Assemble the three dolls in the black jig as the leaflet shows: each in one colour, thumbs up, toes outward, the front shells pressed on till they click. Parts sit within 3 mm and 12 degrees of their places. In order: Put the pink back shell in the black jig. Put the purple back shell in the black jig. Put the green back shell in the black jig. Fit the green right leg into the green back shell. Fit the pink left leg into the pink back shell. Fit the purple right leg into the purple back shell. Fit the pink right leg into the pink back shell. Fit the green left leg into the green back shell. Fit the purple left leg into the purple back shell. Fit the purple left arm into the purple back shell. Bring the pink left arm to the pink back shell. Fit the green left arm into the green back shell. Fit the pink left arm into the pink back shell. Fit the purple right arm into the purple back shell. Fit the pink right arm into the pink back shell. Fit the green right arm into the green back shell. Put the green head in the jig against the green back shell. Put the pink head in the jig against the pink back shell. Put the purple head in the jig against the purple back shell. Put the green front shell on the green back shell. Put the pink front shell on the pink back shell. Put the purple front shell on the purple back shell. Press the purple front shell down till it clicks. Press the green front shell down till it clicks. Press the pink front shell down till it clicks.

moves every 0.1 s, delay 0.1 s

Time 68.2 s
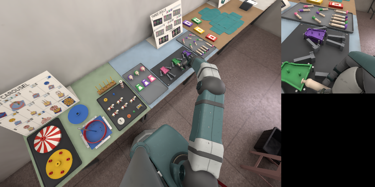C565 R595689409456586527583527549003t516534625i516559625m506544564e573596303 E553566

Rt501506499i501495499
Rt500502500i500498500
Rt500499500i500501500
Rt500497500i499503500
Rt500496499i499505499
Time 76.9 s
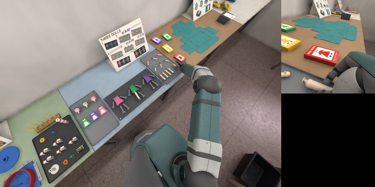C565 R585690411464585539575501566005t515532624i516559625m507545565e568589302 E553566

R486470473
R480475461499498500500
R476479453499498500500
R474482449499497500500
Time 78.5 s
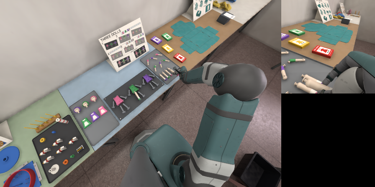C565 R569672378462585537572502570005t515532624i516559625m507545565e560557286 E553566

B467500502
B459500503
B451500504
B444500505
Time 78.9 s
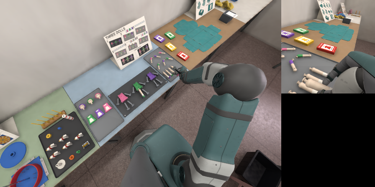C565 R569672378462585537572502570005t515532624i516559625m507545565e559557285 E553566

B437500506
B433499506
Rt502506498 B429499506
B427500504
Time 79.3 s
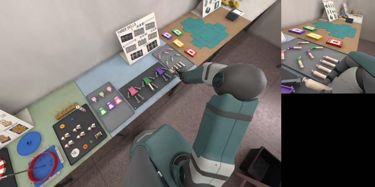C565 R569672378462585537572502570005t516532624i516559625m507545565e558557284 E553566

B425500503
B426500505
B428499507
B432499506
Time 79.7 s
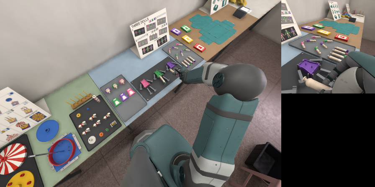C565 R569672378462585537572502570005t517532624i516559625m507545565e559557285 E553566

B436500504
B442500502
B448500504
B456500504
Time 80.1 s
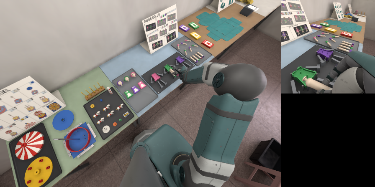C565 R569672379462585537572502570005t517532624i516559625m507545565e560557285 E553566

B464500503
B473500502
B483500502
hold
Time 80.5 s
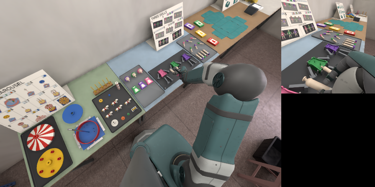C565 R570672379462585537572501570005t517532624i516559625m507545565e561557286 E553566

hold
hold
hold
hold
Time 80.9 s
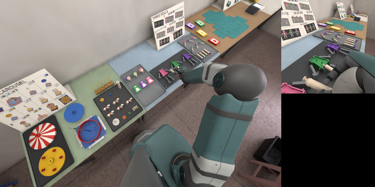C565 R569672378462585537572502570005t517532624i516559625m507545565e561557286 E553566

hold
hold
R498505502499499499500
R495511504498498499500t499506498
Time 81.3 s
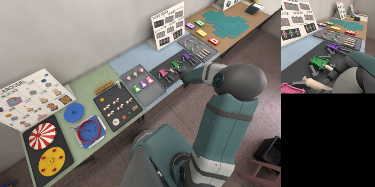C565 R569672378462585537572502570005t517532624i516559625m507545565e562557287 E553566

R493519505498497499500
R493523506498497498500
R496525503
R499522501499499499500
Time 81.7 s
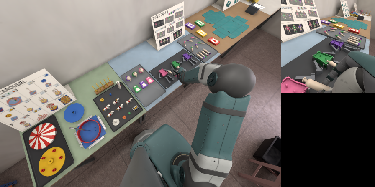C565 R567680381462587533569502573005t516532624i516559625m507545565e561564292 E553566

R500516500
R500510500
hold
hold
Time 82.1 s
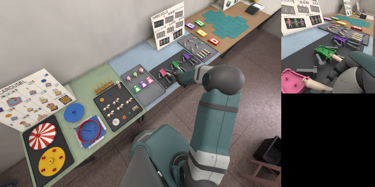C565 R567686381463587532568503573005t515532624i516559625m507545565e561567294 E553566

hold
R500502499501501501500
R500503499502502502500t501506499
R500505499502503502500
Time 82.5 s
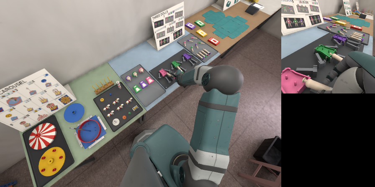C565 R567687380462586534569502572005t516532624i516559625m507545565e562568294 E553566

R501506499502502502500
R501506499
R500503500500501501500
R500501500
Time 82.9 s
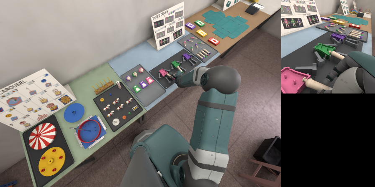C565 R567689380461585536571503571005t516532624i516559625m507545565e562569295 E553566

R500500500500500500500
hold
hold
Rt501505499i500495499
Rt500502500i500498500
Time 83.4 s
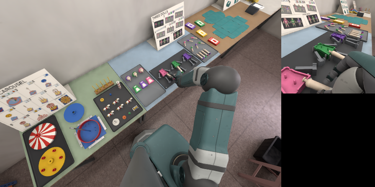C565 R567689380461585536571503571005t516532624i516560625m507545565e562569295 E553566

Rt500499500i500501500
Rt500497500i500503500
Rt500496500i500504500
Ri500503500
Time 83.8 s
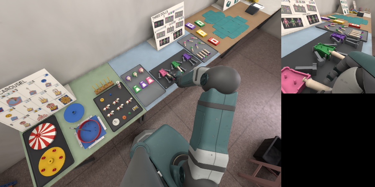C565 R567689380461585536571503571009t516530624i516562626m507545565e562569295 E553566

Rt500499500i500503500m500500502
hold
Ri499501500m500498505
R500497500m500499504
R500493500
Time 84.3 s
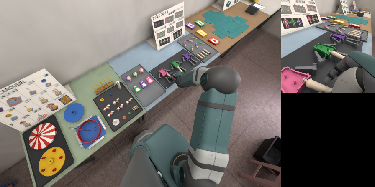C565 R567689380461585536571503571011t516528624i515565626m507543568e562569295 E553566

R500485500m500500502
R500478500m500500502
R501475504501502502500m500500502
R501477509502504504500m500500502
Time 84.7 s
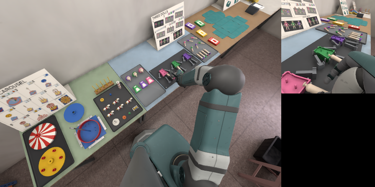C565 R567684380461585536571503571011t516529624i515565626m507543571e561565293 E553566

R502486517503507507500m499500502
R503496521504508508500m499500502
R503501519504507508500
R502501513503505506500m500501501
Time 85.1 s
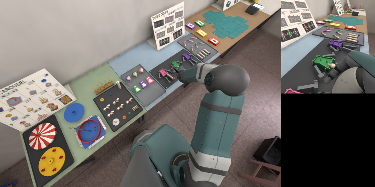C565 R567678388457579543577507564011t516529624i515565626m506543573e561566293 E553566

R501500506502503503500
hold
hold
hold
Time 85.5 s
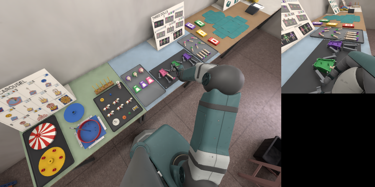C565 R568678390455576547579509561011t516529624i515565626m506544574e561567294 E553566

hold
B504500500
B512500499
B522500498
B530500496
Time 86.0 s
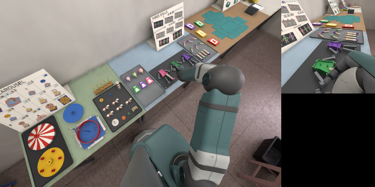C565 R568677390456576547579508561011t516529624i515565626m506544574e562567294 E553566

B538500495
B546500494
B554500493
B560499492
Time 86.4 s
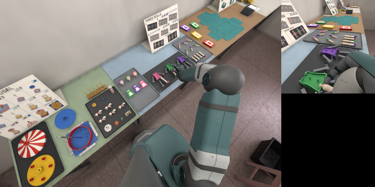C565 R568677390456576547579508561011t516529624i515565626m506544574e562567294 E553566

B565499492
B569499493
B572500494
B574499492
